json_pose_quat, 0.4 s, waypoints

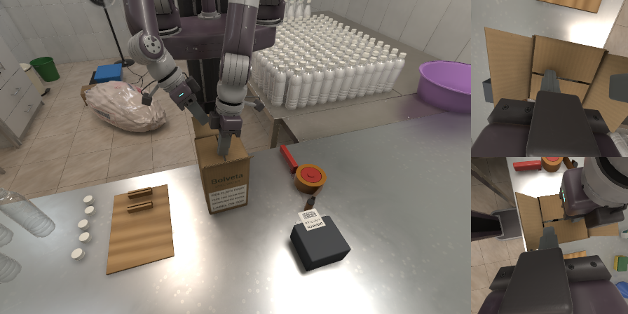R 411 -128 306, 16 47 -87, 98 0 18, 0. L 492 -95 248, 9 -20 -98, -100 0 -9, 0. Base. Camera 952 -189 690, -68 19 -71, 28 96 -1
{"right": {"position": [0.411, -0.128, 0.306], "rotation": [0.109, -0.668, -0.699, -0.233], "gripper": 0.000}, "left": {"position": [0.492, -0.095, 0.248], "rotation": [0.038, 0.701, -0.705, 0.101], "gripper": 0.000}, "base": [0.000, 0.000, 0.000]}

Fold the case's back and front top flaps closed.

{"right": {"position": [0.337, -0.125, 0.304], "rotation": [0.112, -0.667, -0.699, -0.232], "gripper": 0.001}, "left": {"position": [0.492, -0.095, 0.247], "rotation": [0.038, 0.701, -0.704, 0.102]}}
